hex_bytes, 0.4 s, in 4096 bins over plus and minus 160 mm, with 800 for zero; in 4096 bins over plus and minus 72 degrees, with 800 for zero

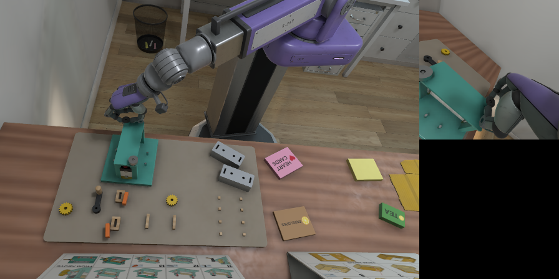R -120 655 499, 1 100 -1, -100 1 -5, 2, tips 17 31 104, 18 64 105, 7 32 72, -8 28 66, -17 31 57. Base. Camera 766, 14 81 58, 98 -18 0

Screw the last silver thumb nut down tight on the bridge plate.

8107EB80A80F813935FFF8008008008008008008018037EE80180E7EF8008008007FF7FE7FE
